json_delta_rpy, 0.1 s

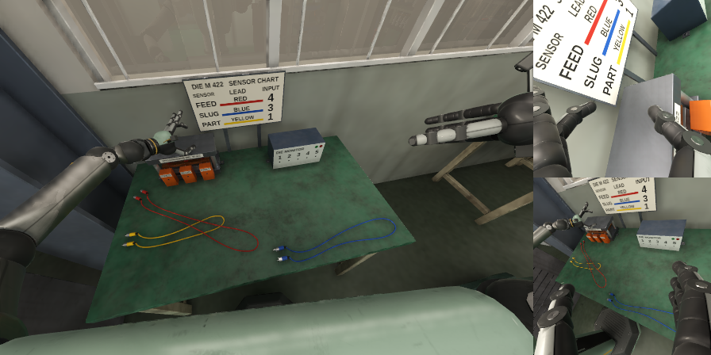R 389 -358 496, 54 58 -62, 52 -80 -30, 126, tips 0 -75 145, 23 74 147, 0 74 147, -23 74 147. L 781 269 232, 74 -57 -35, -54 -21 -81, 69, tips 0 44 144, 23 -100 131, 0 -43 145, -23 -100 131. Base. Camera 130 -8 716, 63 -6 -77, -9 -100 0

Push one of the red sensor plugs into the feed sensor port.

{"right": {"position": {"x": -1.2, "y": -0.5, "z": 0.3}}, "left": {"position": {"x": 1.7, "y": 28.2, "z": -27.1}, "rotation": {"roll": 2.9, "pitch": -1.7, "yaw": 5.7}}}
